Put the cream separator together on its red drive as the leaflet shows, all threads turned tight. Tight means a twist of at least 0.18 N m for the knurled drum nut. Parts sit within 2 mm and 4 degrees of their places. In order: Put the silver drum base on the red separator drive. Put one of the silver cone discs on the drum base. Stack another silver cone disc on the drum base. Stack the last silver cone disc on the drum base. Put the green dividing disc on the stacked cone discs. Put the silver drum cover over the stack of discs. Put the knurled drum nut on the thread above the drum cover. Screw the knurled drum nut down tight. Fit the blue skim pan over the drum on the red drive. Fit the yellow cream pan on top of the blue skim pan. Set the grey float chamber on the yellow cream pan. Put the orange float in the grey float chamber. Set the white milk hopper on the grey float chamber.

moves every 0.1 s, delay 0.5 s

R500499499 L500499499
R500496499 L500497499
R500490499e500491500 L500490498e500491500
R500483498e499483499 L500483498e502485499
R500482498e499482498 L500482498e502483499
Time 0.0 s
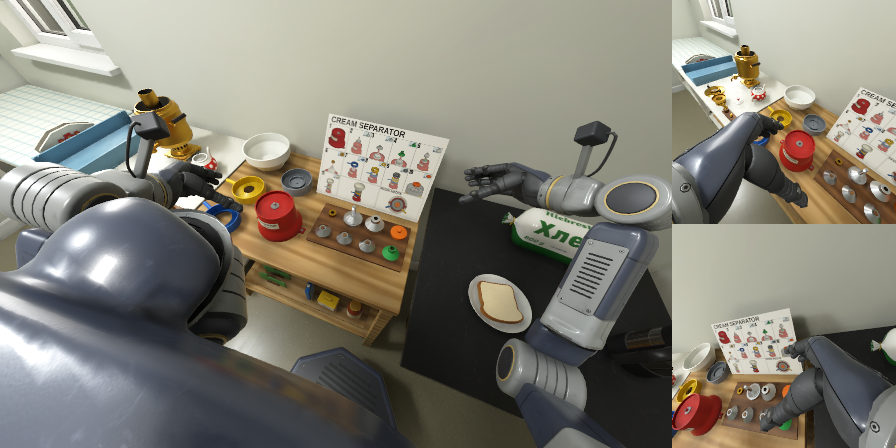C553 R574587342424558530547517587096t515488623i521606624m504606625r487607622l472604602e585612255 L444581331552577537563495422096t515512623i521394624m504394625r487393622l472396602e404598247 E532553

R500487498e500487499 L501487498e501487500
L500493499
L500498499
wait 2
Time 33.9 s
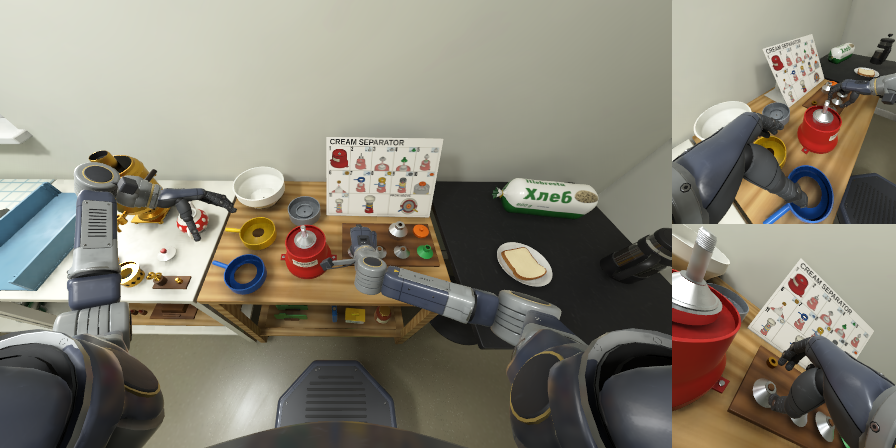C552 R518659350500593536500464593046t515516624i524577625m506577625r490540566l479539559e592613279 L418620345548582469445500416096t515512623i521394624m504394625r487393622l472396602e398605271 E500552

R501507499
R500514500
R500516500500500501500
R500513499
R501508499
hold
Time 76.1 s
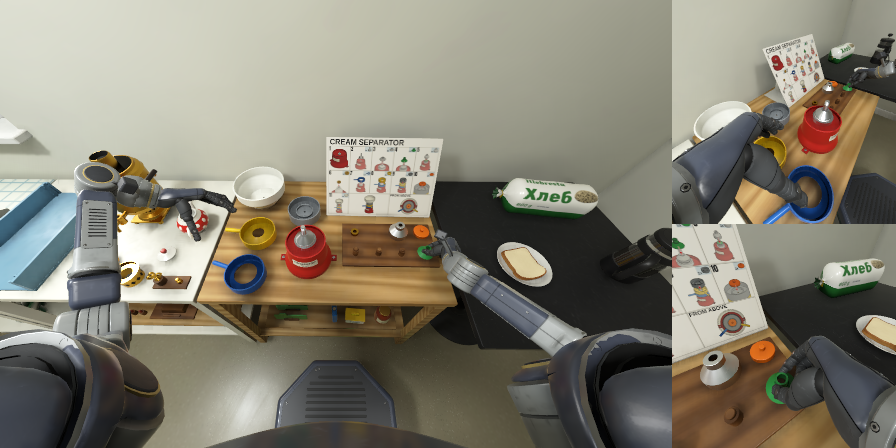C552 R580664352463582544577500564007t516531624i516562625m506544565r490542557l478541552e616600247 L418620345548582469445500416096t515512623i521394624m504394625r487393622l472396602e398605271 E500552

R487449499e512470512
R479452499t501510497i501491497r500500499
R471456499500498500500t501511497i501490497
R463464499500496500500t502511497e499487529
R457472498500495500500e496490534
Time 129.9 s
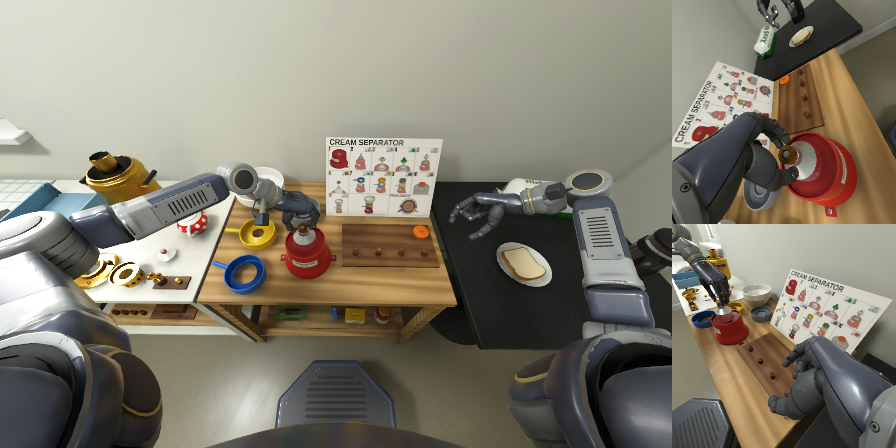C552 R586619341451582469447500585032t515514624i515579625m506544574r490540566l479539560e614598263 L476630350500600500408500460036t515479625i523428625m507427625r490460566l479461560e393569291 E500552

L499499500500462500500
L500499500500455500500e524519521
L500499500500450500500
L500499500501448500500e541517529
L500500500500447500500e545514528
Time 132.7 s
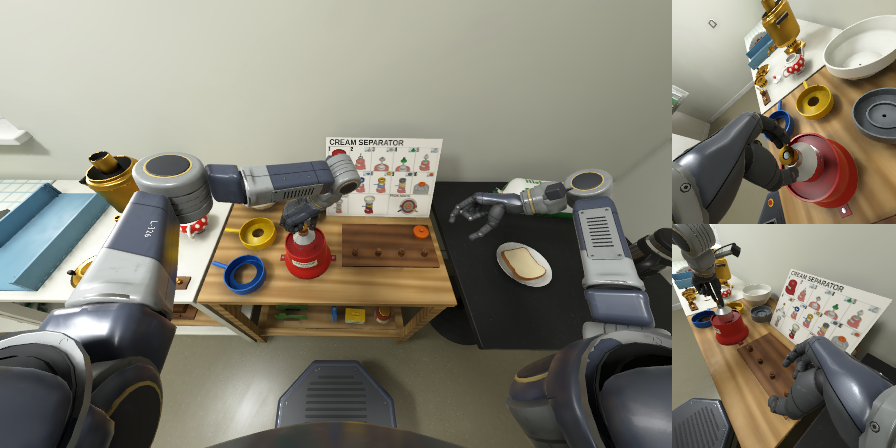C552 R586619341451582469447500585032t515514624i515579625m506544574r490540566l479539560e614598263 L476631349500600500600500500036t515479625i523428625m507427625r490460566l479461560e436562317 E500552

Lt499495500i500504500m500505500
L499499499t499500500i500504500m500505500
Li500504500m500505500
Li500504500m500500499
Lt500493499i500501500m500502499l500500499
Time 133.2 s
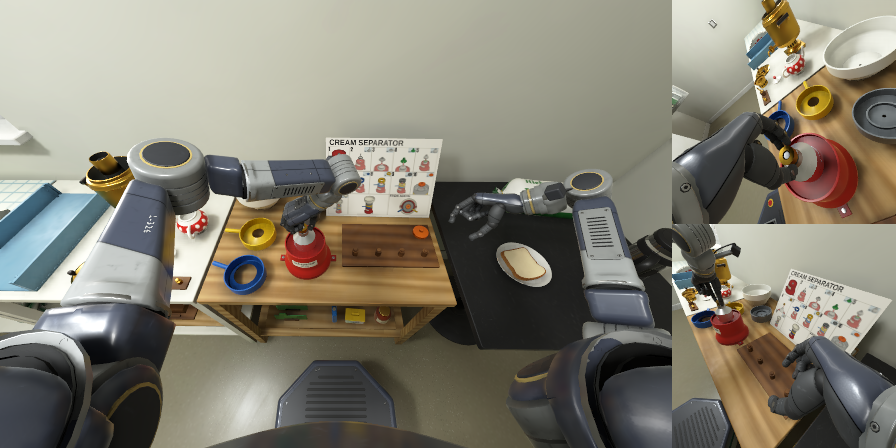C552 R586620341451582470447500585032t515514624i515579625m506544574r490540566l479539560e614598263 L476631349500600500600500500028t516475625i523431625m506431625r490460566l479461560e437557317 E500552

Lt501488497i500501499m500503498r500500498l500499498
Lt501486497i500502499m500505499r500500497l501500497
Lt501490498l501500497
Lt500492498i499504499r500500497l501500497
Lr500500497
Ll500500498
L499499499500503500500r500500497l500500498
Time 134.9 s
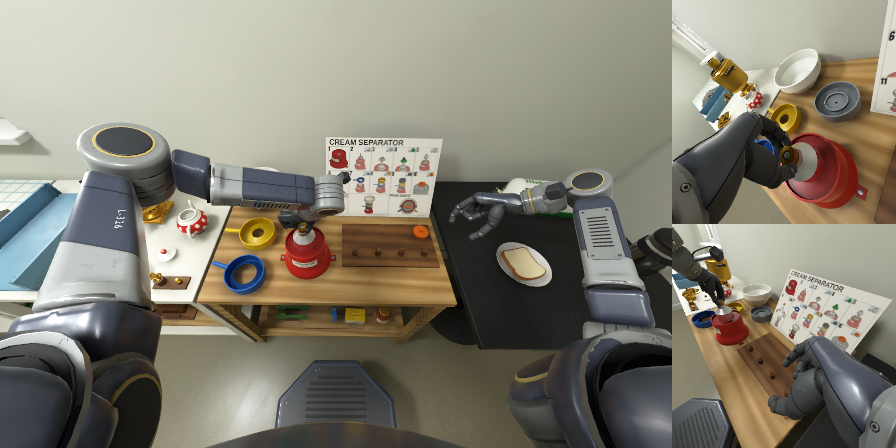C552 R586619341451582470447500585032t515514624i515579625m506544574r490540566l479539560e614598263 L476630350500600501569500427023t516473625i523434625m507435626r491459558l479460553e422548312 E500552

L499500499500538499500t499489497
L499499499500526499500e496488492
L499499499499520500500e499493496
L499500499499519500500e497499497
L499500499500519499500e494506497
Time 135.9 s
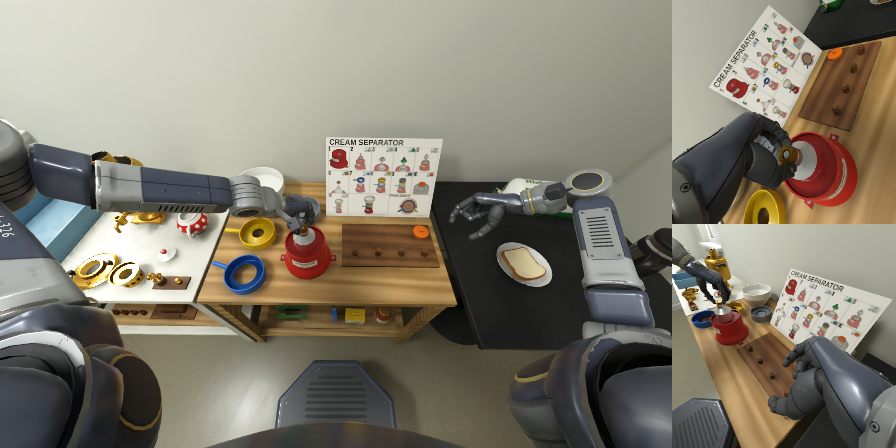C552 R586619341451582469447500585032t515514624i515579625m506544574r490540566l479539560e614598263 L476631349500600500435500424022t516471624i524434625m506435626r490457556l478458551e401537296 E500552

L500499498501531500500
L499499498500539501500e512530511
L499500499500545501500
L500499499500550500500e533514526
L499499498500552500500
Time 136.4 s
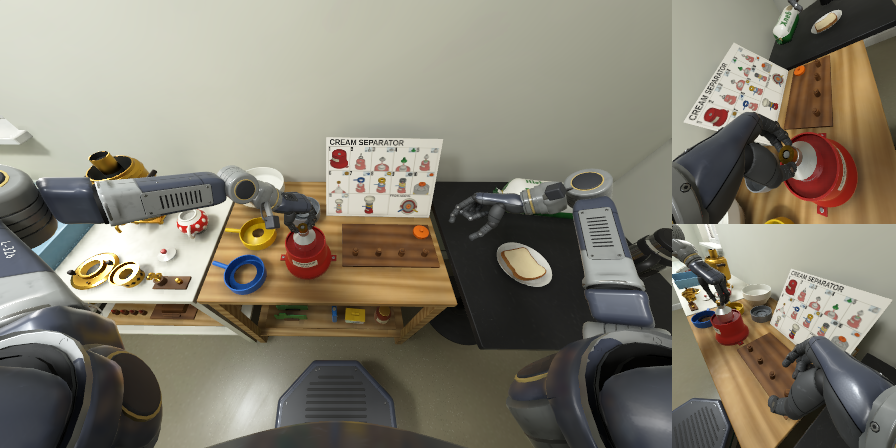C552 R586619341451582469447500585032t515514624i515579625m506544574r490540566l479539560e614598263 L476631349500600500411500455022t516472624i524434625m506435626r490457556l478458551e394557294 E500552

L499500498501553500500e547498531
L499499498501553501500
L499499498501553501500
L499499498500540501500
L499499498500519501500e523495509
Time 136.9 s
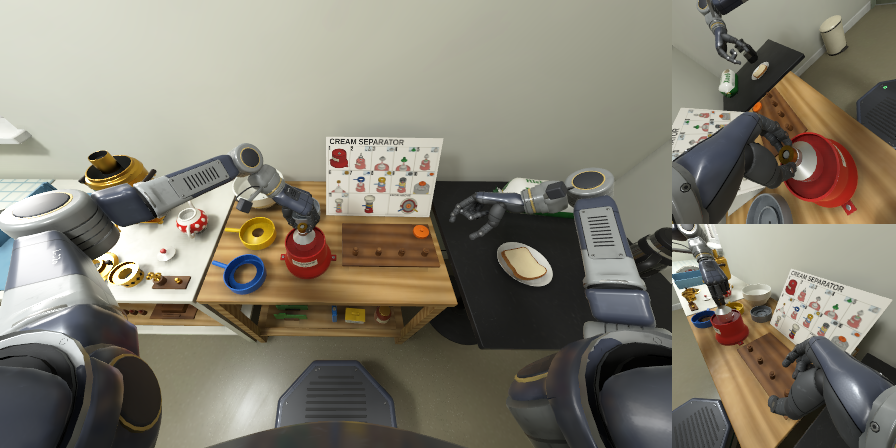C552 R586619341451582470447500585032t515514624i515579625m506544574r490540566l479539560e614598263 L476631349501600500405500532022t515472624i524434625m505435626r490457556l478458551e407568304 E500552

L498499498500505501500
hold
Lt499491498i499504499m501505498
Lt499495499i499502499m501503499
Lt501500500i501500500m499500500
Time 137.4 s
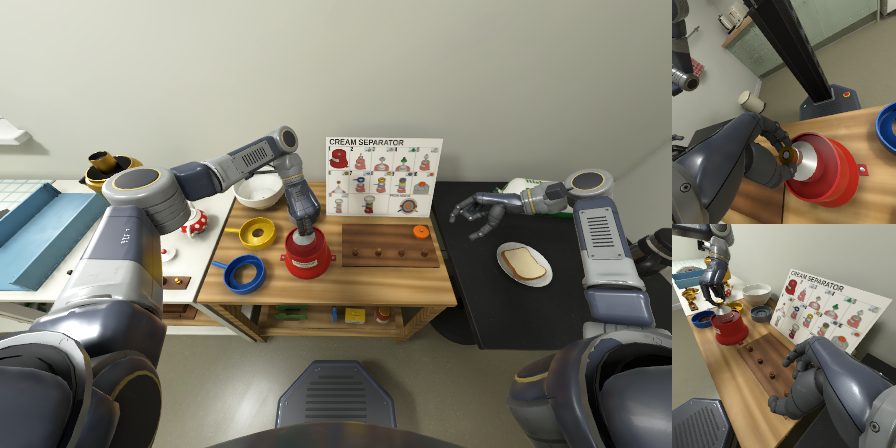C552 R586619341451582469447500585032t515514624i515579625m506544574r490540566l479539560e614598262 L476631349501600500459500591022t515472624i524435625m506435626r490457556l478458551e426566314 E500552

Lt500501500i500498500m499499500
Lt500502500i500497500m499497500
Lt500503500i500496500m500496500
Lt500505500i500495500m501493500r500501502l500501501
Lt500504500i500496500m501495500r500503503l500500503
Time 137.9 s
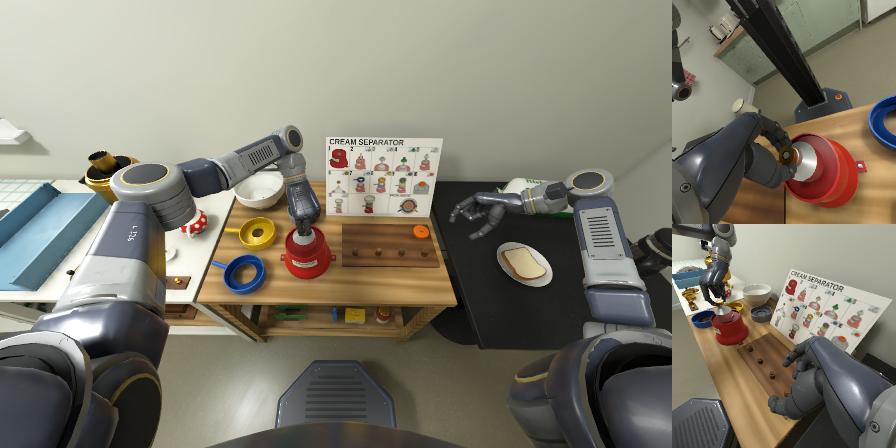C552 R586619341451582469447500585032t515514624i515579625m506544574r490540566l479539560e614598262 L476630349500600500463500593023t515474625i524435625m506435626r490457556l478458551e427565314 E500552

Lt500502500r500502506l500501504
Ll501503504
Lr500500503l501502505
Lr500500502
Lr500500502e502507500
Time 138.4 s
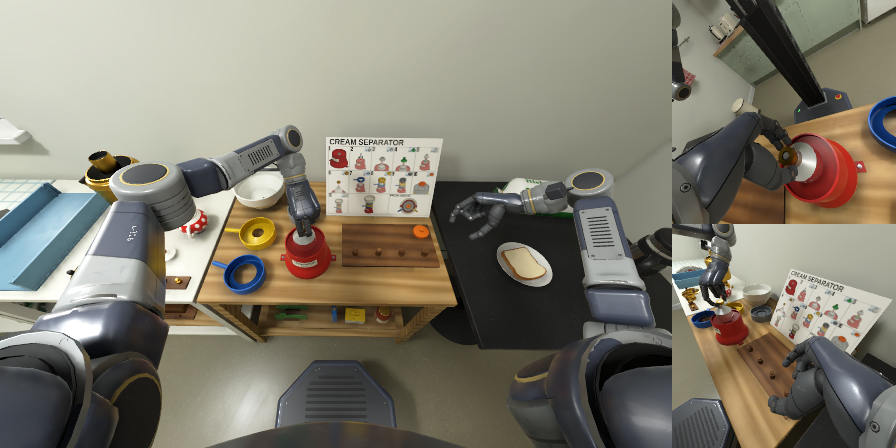C552 R586619341451582469447500585032t515514624i515579625m506544574r490540566l479539560e614598263 L476630349500600500463500593033t515478625i524430625m506429626r490458557l478459552e427565314 E500552

Lr500500502l500500502e502513499
L499500498500495500500r500500502
L499500499500476500500r500500502
L499500499500458500500
L498500498500449499500
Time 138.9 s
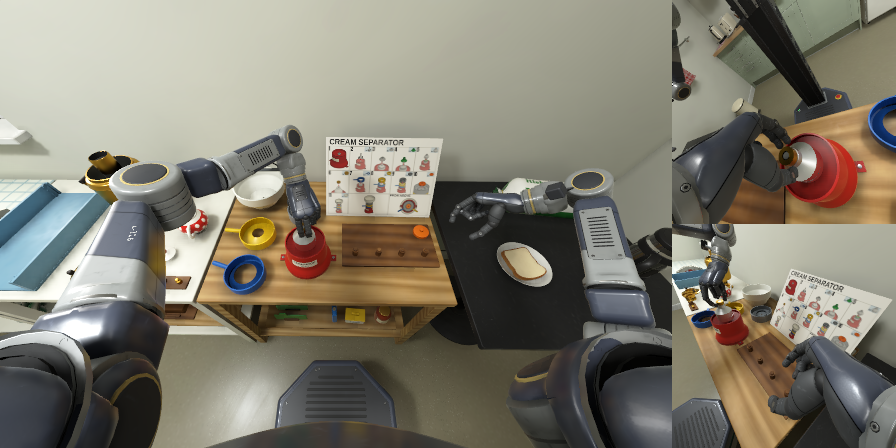C552 R586619341451582469447500585032t515514624i515579625m506544574r490540566l479539560e614598263 L476630349500600500463500593036t515479625i524428625m506428626r490460563l479461558e427566314 E500552

L498499498501448499500e452511471
L499499499500448499500
L500499499500448499500e462501470
L500499498500450499500
L500499498500454500500
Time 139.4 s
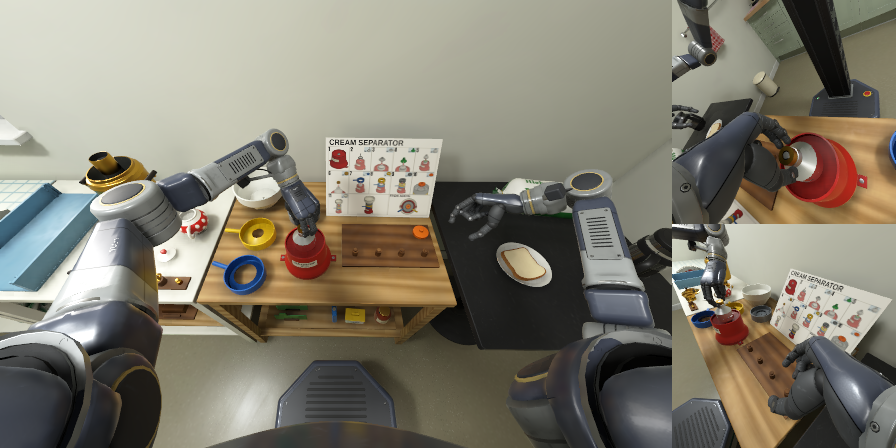C552 R586620341451582469447500585032t515514624i515579625m506544574r490540566l479539560e614598262 L476631349500600500421500561036t515479625i524428625m506428626r490460566l478461560e413573307 E500552

L500500499500460500500e484480488
L500499499500465499500e492470497
L499499499500468499500
L500500498500469500500
L500500498500469500500
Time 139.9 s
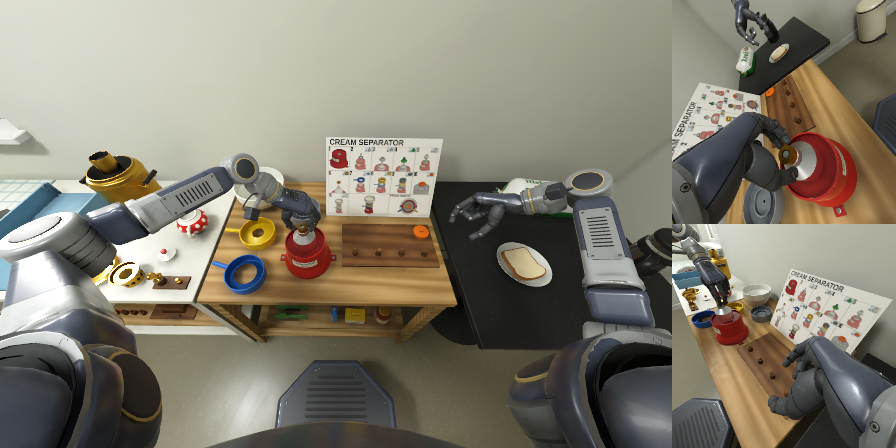C552 R586619341451582469447500585032t515514624i515579625m506544574r490540566l479539560e614598263 L476631349500600500402500480036t515479625i524428625m506428626r490460566l478461560e396574294 E500552

L500499499500469499500
L500499500500468500500e509512509
L500500500500461500500
L500500500500454500500e525518522
L499499500501449500500
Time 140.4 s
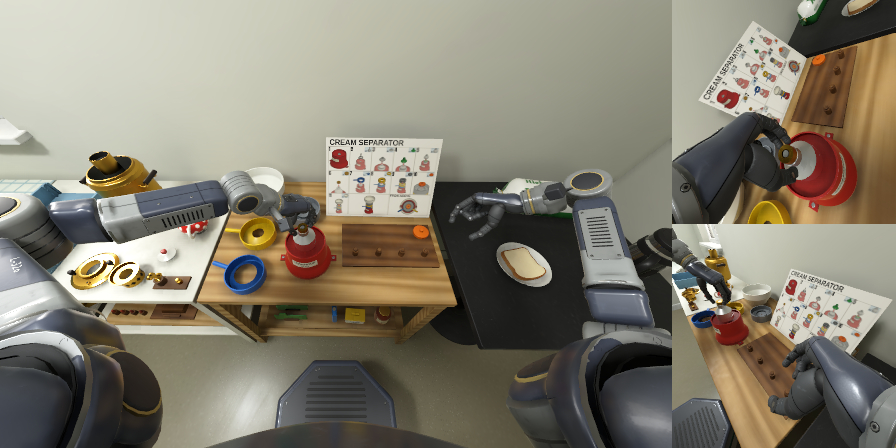C552 R586619341451582469447500585032t515514624i515579625m506544574r490540566l479539560e614598263 L476631349500600500437500422036t515479625i524428625m506428626r490460566l478461560e392560292 E500552

L500499500501448500500e542515529
L500499499500447500500
L499499499499447500500e549516523
L499501498499447501500e547503521
L499501498499448501500e544484520
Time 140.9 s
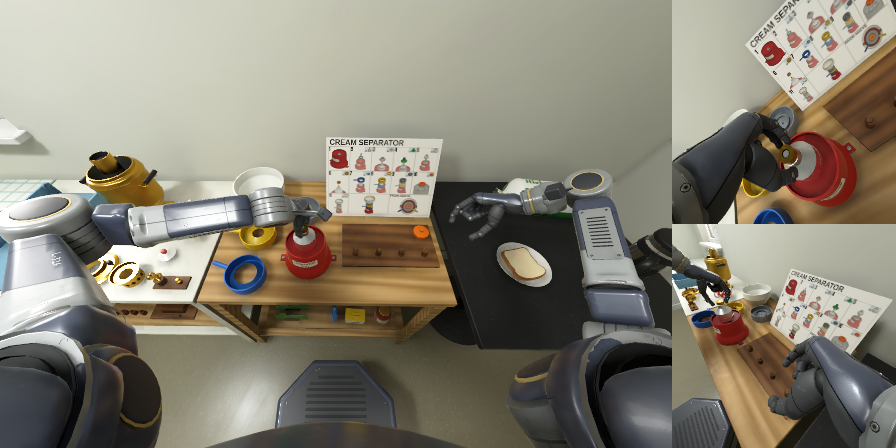C552 R586619342451582469447500585032t515514624i515579625m506544574r490540566l479539560e614598263 L476631349501600500499500400036t515479625i524428625m506428626r490460566l478461560e399567298 E500552

L499499499499448500500e542472518
L499499499500450500500e536471513
L500498499500467500500e524483507
hold
L498500498500498499500
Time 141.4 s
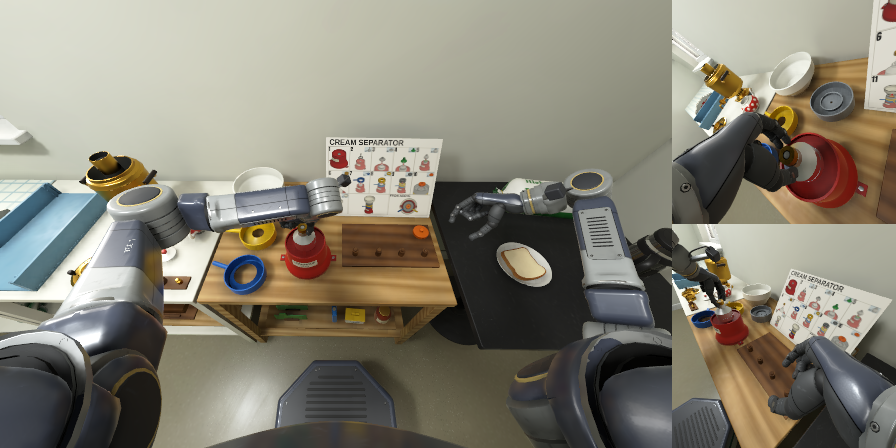C552 R586619341451582469447500585032t515514624i515579625m506544574r490540566l479539560e614598263 L476631349500600501583500444036t515479625i524428625m506428626r490460566l478461560e422574311 E500552

hold
L499500499
Lt500496500i500502501m500504500
L500499500t500494500i500504501m500506500e503495501
L500499500i500505500e503494501
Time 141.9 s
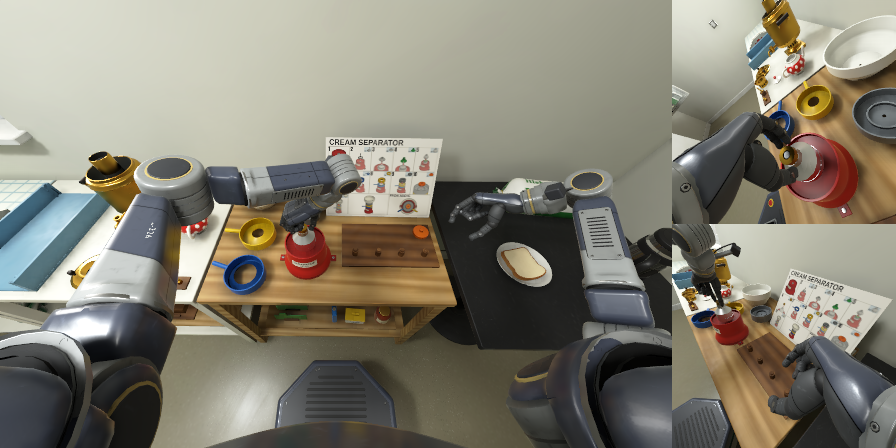C552 R586619341451582469447500585032t515514624i515579625m506544574r490540566l479539560e614598263 L476631349500600500600500500036t515479625i524428625m506428626r490460566l478461560e435564316 E500552

Lt500495500i500507500m500506500e503496501
Lt500495500i500507500m500506500
Lt500500499i500506500m500501500
L499500499500502500500t500496499i499502499m500503499
L499500499500519500500t501491497i499503498m500504497r500500499l501500498e493488499
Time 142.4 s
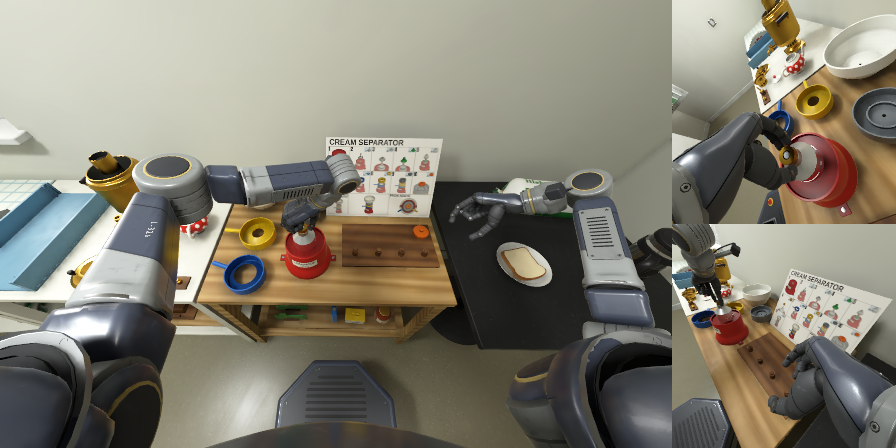C552 R586619341451582469447500585032t515514624i515579625m506544574r490540566l479539560e614598263 L476630349501600500600499500028t515475625i524431626m506432626r490460566l478461560e436563317 E500552

L499500499500538500500t501487497i499504498m500506497r500500497
L499499499500547500500t500490498m500504498l501500497e475480494
L499499499500549500500t500491498r500500497
L499499499500549500500r500500497l501500497
L499499499501549500500
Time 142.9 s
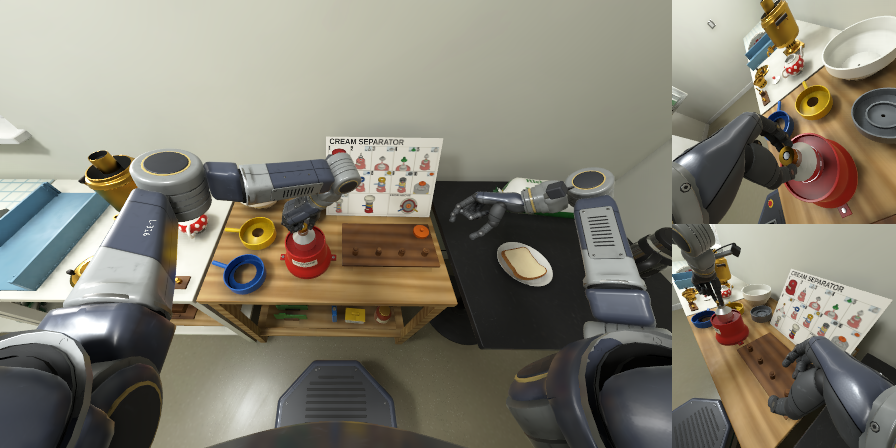C552 R586619341451582469447500585032t515514624i515579625m506544574r490540566l479539560e614598263 L476630349500600500599500489024t515474624i524435626m506435626r490460566l479461559e435560316 E500552

L499499499501549500500r500500497l500500498e459487481
L499499499500549500500r500500497l500500498e461485478
L499500499500549500500t499490498m500505499l500500498e464484476
L499500499500548500500t499489497i499506498m500506498r500499498l500499498
L499499499500541499500t499488497e480483481
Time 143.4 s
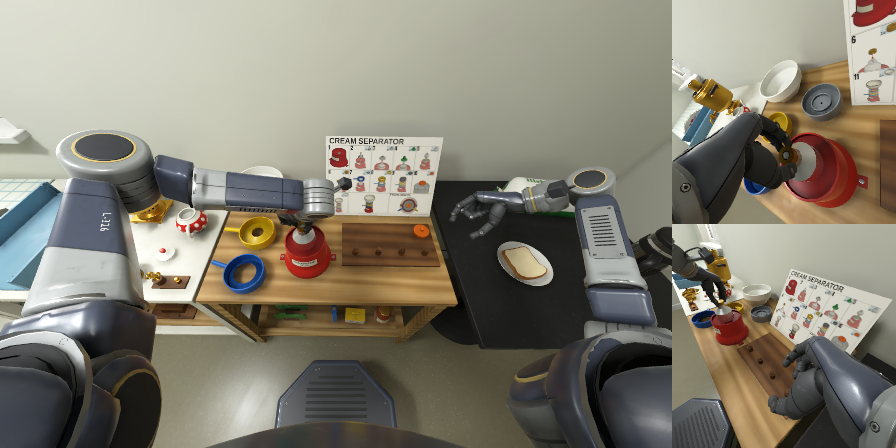C552 R586618341451582469447500585032t515514624i515579625m506544574r490540566l479539560e614598263 L476629350500600500551500414023t516473624i524435625m506435625r490460561l479461555e418550311 E500552

L499500499500532499500r500499499l500499499
L499500499500526499500r500499499l500499499
L499499500500522499500
L499499500500513500500
L499499500r499499499l500499499
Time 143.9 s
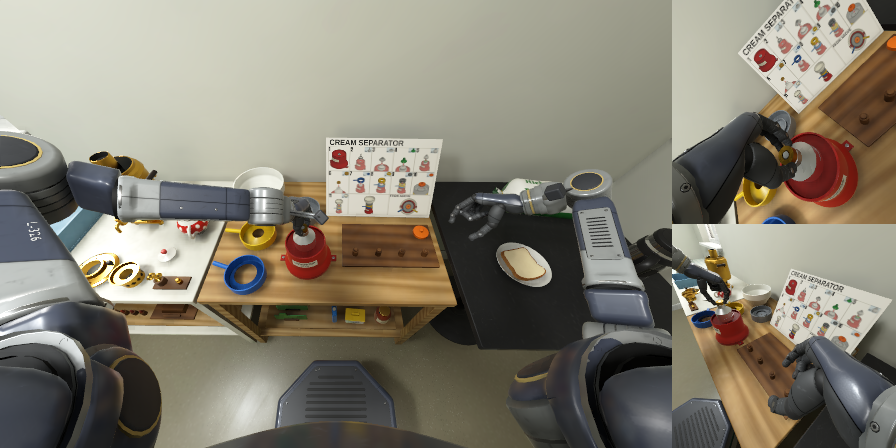C552 R586620341451582470447500585032t515514624i515579625m506544574r490540566l479539560e614598263 L476631349500600500466500406022t515472624i524435625m506434626r490459558l479460552e402543299 E500552

Lt500493498i499504499m500505498
L499499500500500499500r499499499
Lr500499500
Li500504499
L499499499500501500500t500490498i500505499m500505498e498504500
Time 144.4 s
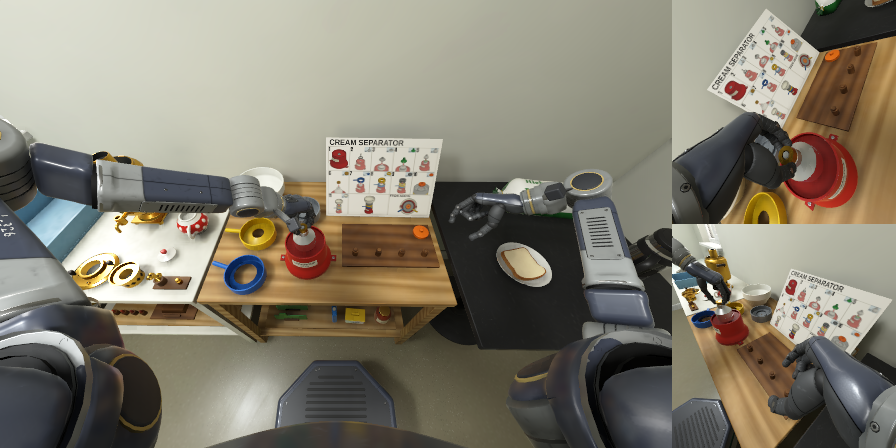C552 R586620341451582469447500585032t515514624i515579625m506544574r490540566l479539560e614598263 L476631349500600500438500422022t515472624i524435625m506434626r490458557l478459551e402536298 E500552

L499499499500508500500t500485496i499507498m500507497e496507499
L499500499500516500500m500508497e491515497
L499500499501520500500t500484496i499508498e483532494
L499499499501524500500t500482495i499509498m499509497
L499499499500527500500
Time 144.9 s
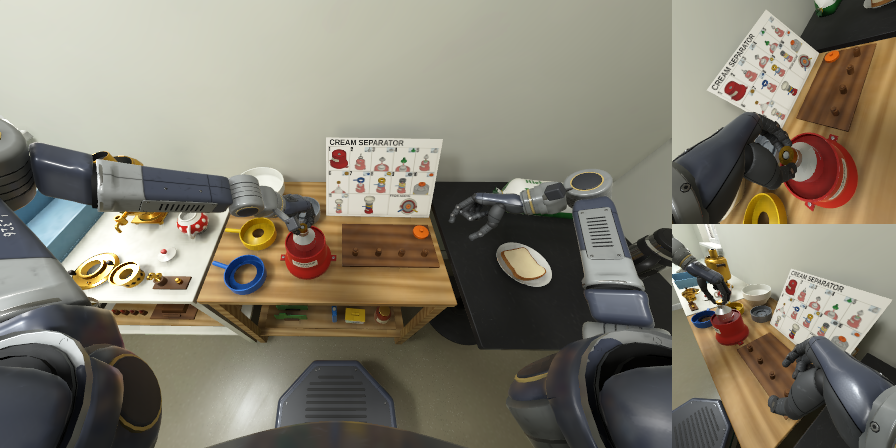C552 R586620341451582470447500585032t515514624i515579625m506544574r490540566l479539560e614598263 L476631350500600500437500422023t515473624i524435625m506434625r490457556l478458551e402536297 E500552

L500499499500529500500
L500499499501529500500r500499499
L500499499501528500500t498486496i499508498m500507497
L500499499501528500500t498484495m500508497e512518510
L500499499500529500500t497481495i498510497m500509497
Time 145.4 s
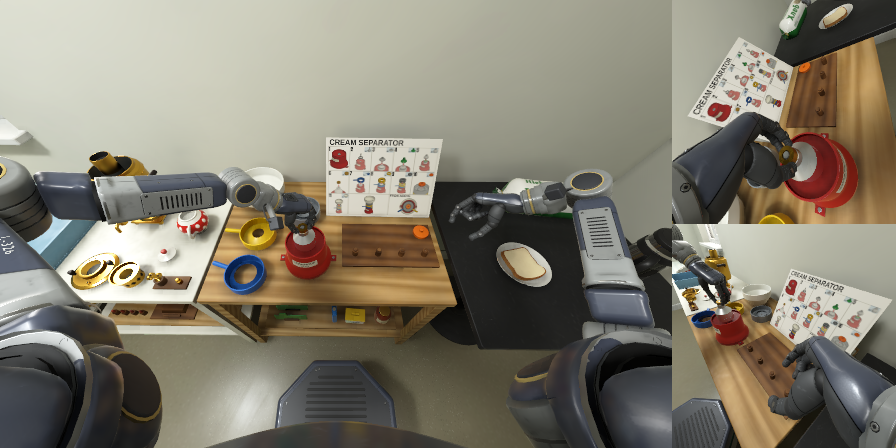C552 R586619341451582470447500585032t515514624i515579625m506544574r490540566l479539560e614598263 L476631350500600500415500447022t516472624i524435625m506435625r490457556l478458551e395548295 E500552

L500499499500525500500t497479493i498511496m500509496
L500499498500514500500i498512496
Lm501507497
Lt496479493
hold
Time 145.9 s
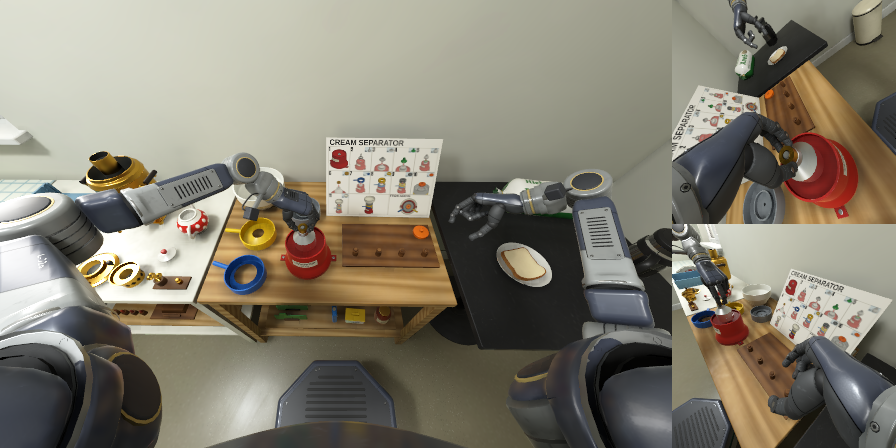C552 R586620341451582470447500585032t515514624i515579625m506544574r490540566l479539560e614598263 L476631350501600500400501502022t518472624i524435626m505436625r490456556l478458551e398567298 E500552

L500499498501503500500
L500499498500510501500e508499506
L499499498500515501500
L499499498500517500500
L500499498500516500500e514500510
L500499497500510500500t494480493
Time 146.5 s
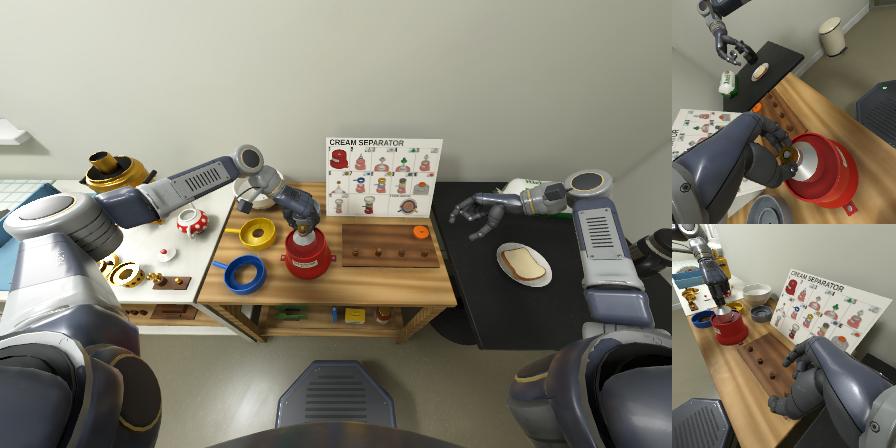C552 R586620341451582469447500585032t515514624i515579625m506544574r490540566l479539560e614598262 L476631350501600500401501514021t517472624i524434626m506437625r490456556l478458551e401568299 E500552

hold
hold
hold
L499500497500508501500
L499500497500515501500
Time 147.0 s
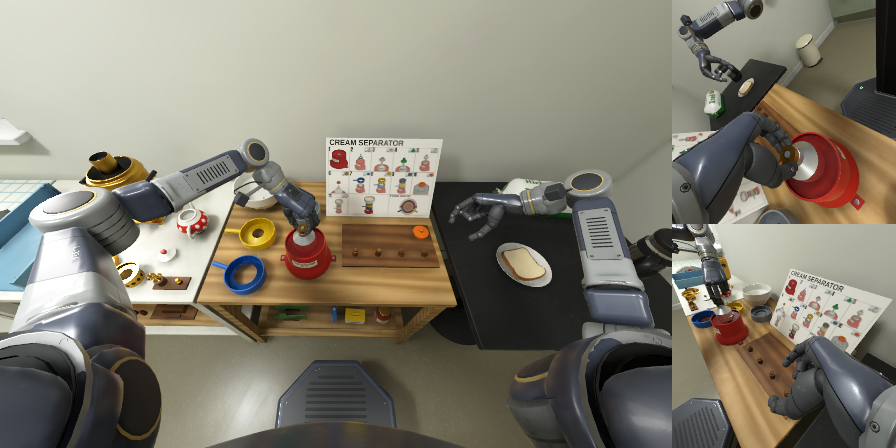C552 R586620341451582469447500585032t515514624i515579625m506544574r490540566l479539560e614598262 L476631350501600500407501537020t518472624i524435626m506437625r490456556l478458551e406568303 E500552

L499499497500518501500t493480493
L499499497500517500500e518496512
L499499497500511500500
Lt491479493m501506498
hold
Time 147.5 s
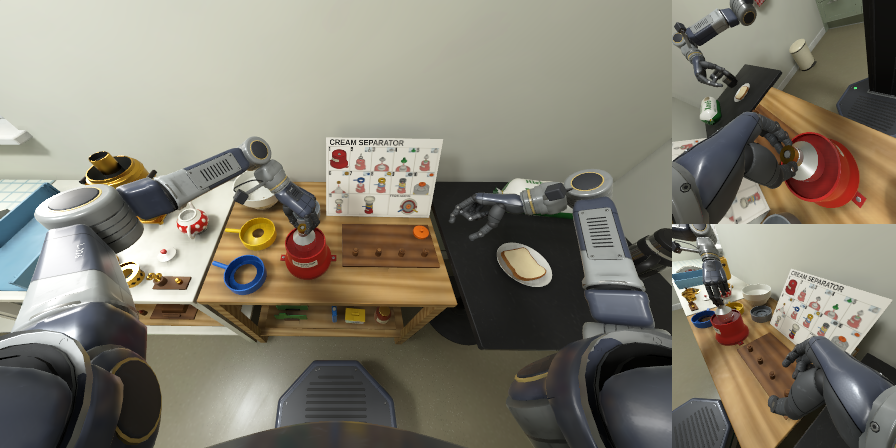C552 R586619341451582469447500585032t515514624i515579625m506544574r490540566l479539560e614598262 L476631350501600501410500543020t517472624i524435625m505437625r490456556l478458551e407568304 E500552

hold
L499500497500508501500
L498500497500516501500
L498500497500519501500
L497499497500517501500t501482494i498513496m501504498
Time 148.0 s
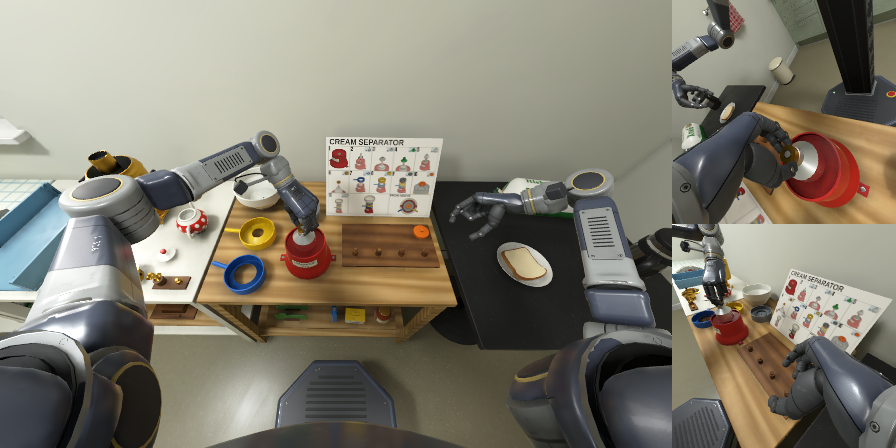C552 R586619341451582469447500585032t515514624i515579625m506544574r490540566l479539560e614598262 L476630350501600501421500561021t517472624i524434626m505437625r490456556l478458551e413567308 E500552

L496499497500511501500t506486496i498514496
Lt509486496i498516495m500504499
hold
Lt510484496i498516495
L498499498500500500500
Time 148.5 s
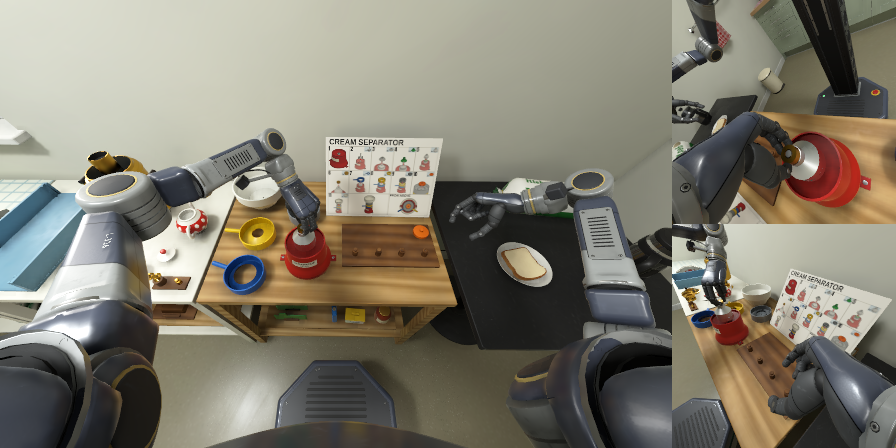C552 R586619341451582469447500585032t515514624i515579625m506544574r490540566l479539560e614598262 L477630349501600501433500574014t506467622i524435625m506440624r490456556l478458551e417567310 E500552

Lt511483495i497516495
hold
Lt512482494m500501499
L499499498500500500500
hold
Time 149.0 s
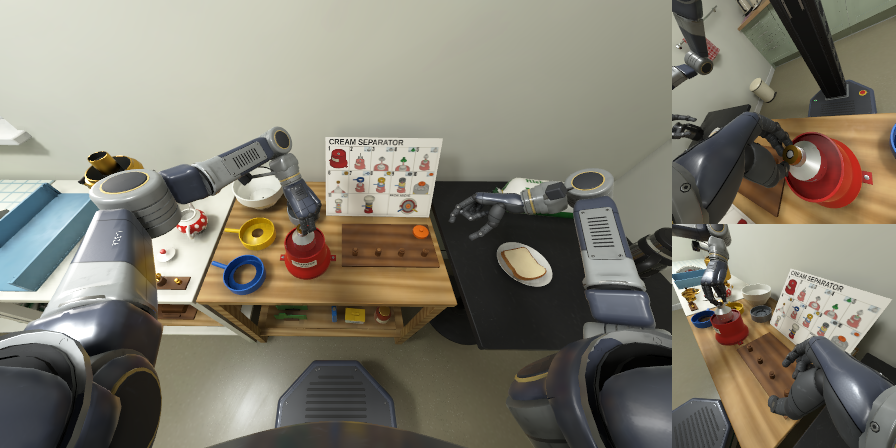C552 R586619341451582469447500585032t515514624i515579625m506544574r490540566l479539560e614598262 L477630349501600501440500580012t506466623i525436625m506442624r490456556l478458551e420567311 E500552

Lt512482494i497517494m500500501
Lt512482494m499504498
Lt512483495i497516495
Lt506492498i498508498m500502499
Lt499500500i500499500m501497501
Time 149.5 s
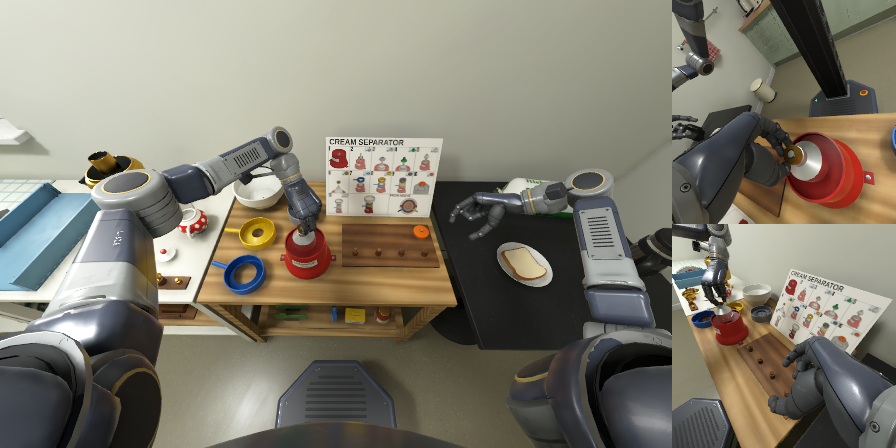C552 R586619341451582469447500585032t515514624i515579625m506544574r490540566l479539560e614598262 L478630350503600500441501581011t509467623i524436626m506444623r490456556l478458551e421567312 E500552

Lt499501500i500498500m501495502
Lt500502500i500497500m500494501
Lt501503500i500496500m500494501
Lt504508500i500492499m500488501r500502502l500501502
Lt507516500i499489499m500484501r500501504l500501503
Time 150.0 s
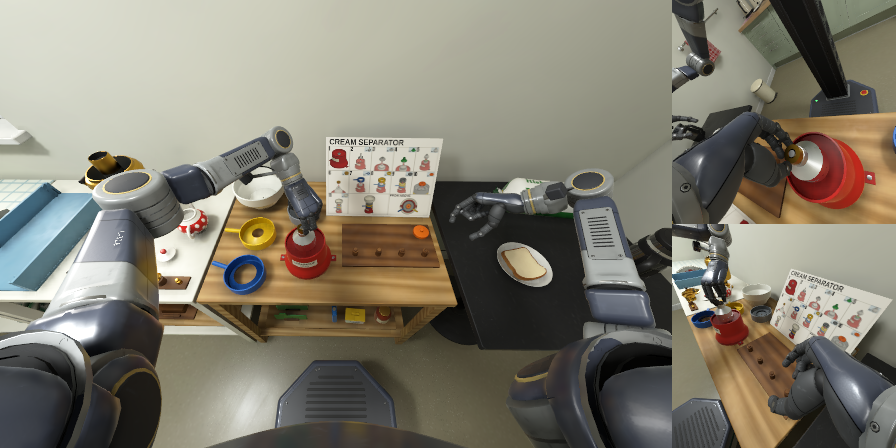C552 R586619341451582469447500585032t515514624i515579625m506544574r490540566l479539560e614598262 L478630350503600500441501581012t509468623i525436626m506446622r490456556l478458551e421567312 E500552

Lt508517500m500486501r500502507l501502506
Lt506510500i499495500m500491501l500501504
Lt502501501r500500504
Lr500500502l500500502
Lr500500502
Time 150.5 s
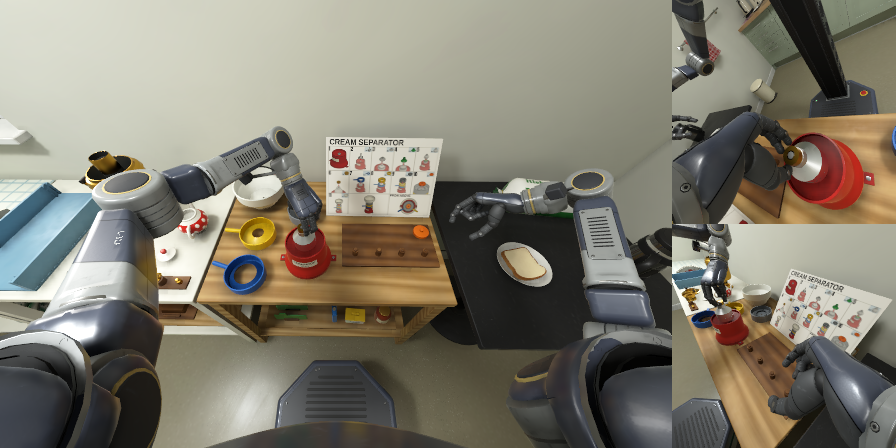C552 R586619341451582469447500585032t515514624i515579625m506544574r490540566l479539560e614598263 L478630350502600500441501580032t510477624i524427625m506432624r490458557l478459552e421567312 E500552

hold
Lr500500502l501500501
L497493499500500501500r500501501l501500501
L494483498500500502500r500501501
L495478498r500501501l500501501
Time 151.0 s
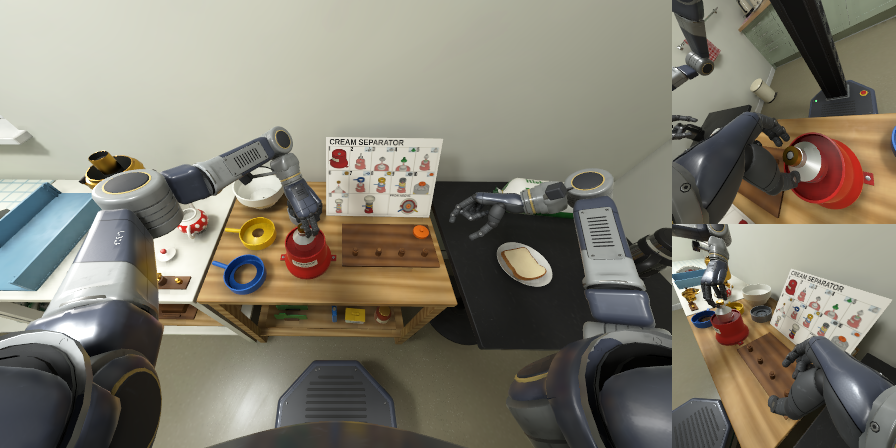C552 R586619341451582469447500585032t515514624i515579625m506544574r490540566l479539560e614598263 L478630350502600500441501580047t515485625i524422625m506423625r490459564l478460558e421567312 E500552

L497478498
L499485498
L499493499
hold
hold
hold
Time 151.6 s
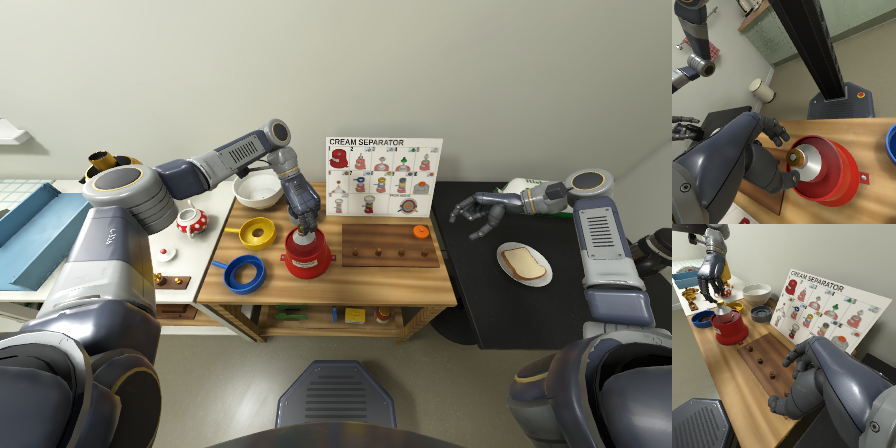C552 R586619341451582469447500585032t515514624i515579625m506544574r490540566l479539560e614598263 L476623350500600500441500580046t515484625i524422625m506423625r490460566l479461559e420564312 E500552

B502504500
B506513499
B511526497
R495499501500500499500 Lt500499500 B516537495
B520547494
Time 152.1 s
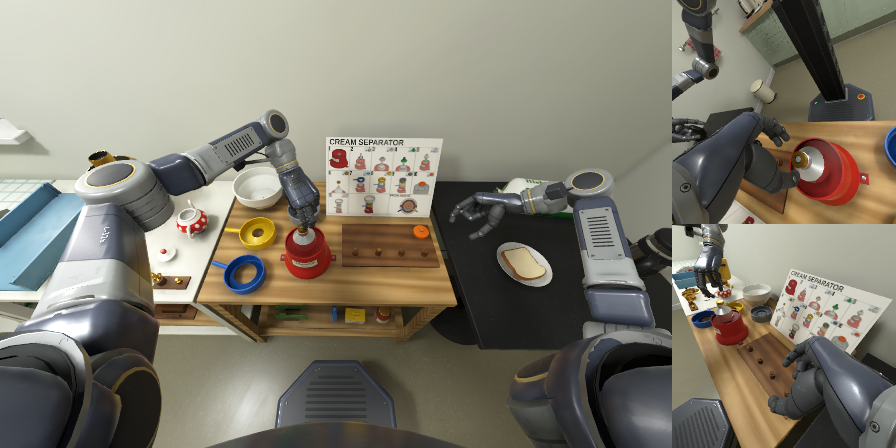C552 R586619341451582469447500585032t515514624i515579625m506544574r490540566l479539560e614598263 L476620349500600500441500580046t515484625i524422625m506423625r490460566l478461559e419563312 E500552

B523553494
B525556494
R501499498 B524554494
B522550494
B519544495
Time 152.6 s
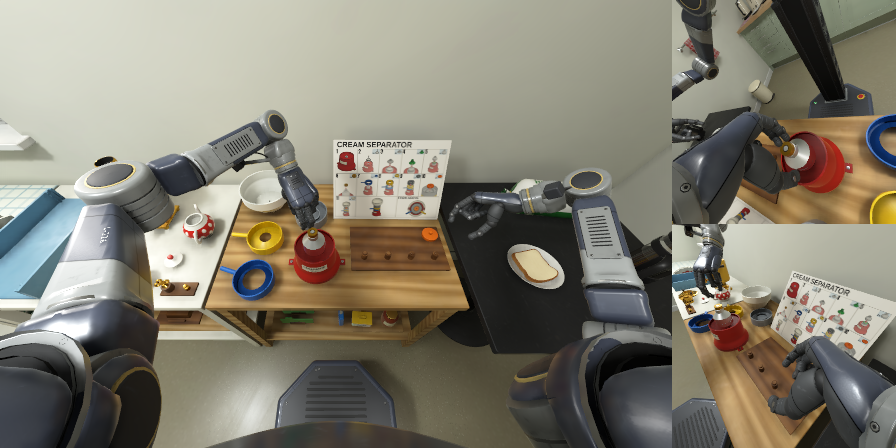C552 R585619342451582470447500585032t515514624i515579625m506544574r490540566l479539560e613598263 L475621350500600500441500580046t515484625i524422625m506423625r490460566l478461559e418563312 E500552

B515535496
B510523497
B505510498
hold
hold
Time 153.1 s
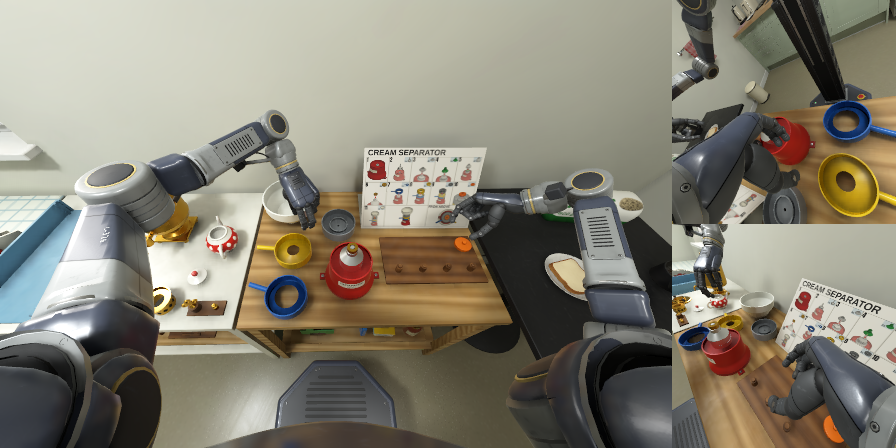C552 R586619341451582470447501585032t515514624i515579625m506544574r490540566l479539560e615598262 L476621349500600500441500580046t515484625i524422625m506423625r490460566l478461559e420563311 E500552

hold
hold
hold
hold
hold
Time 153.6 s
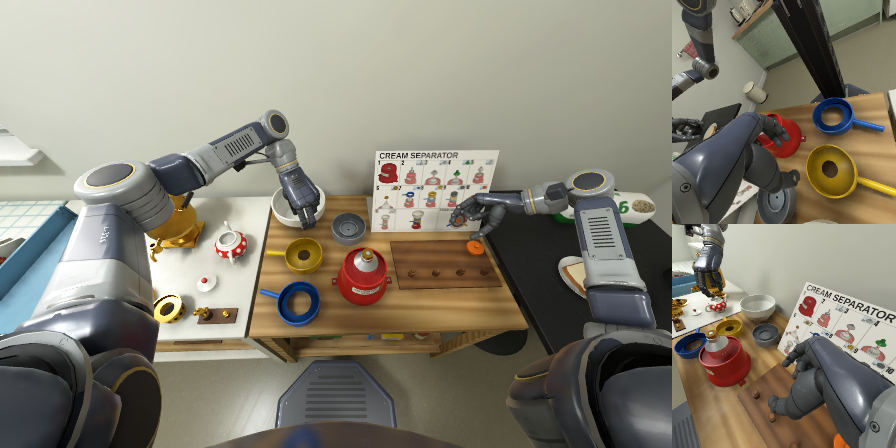C552 R586619341451582470447500585032t515514624i515579625m506544574r490540566l479539560e615598262 L476620349500600500441500580046t515484625i524422625m506423625r490460566l478461559e420563311 E500552

L501499498
hold
hold
Lt499504500i500494500m500498500
Lt499519500i500478497m500485499r499500508l501501504
